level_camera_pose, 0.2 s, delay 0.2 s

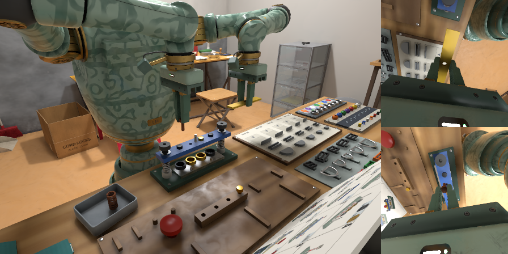R -26 229 550, 0 100 0, -61 0 79, 13. L 168 253 723, 0 100 -1, -60 1 80, 23. Base. Camera 1199, -1 43 90, 100 2 0
R494557388500600500439500579013 L542563431500600499440501580023 B500500500

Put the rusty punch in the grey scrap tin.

R477557373499600500440499580000 L542563431501600499440501580000
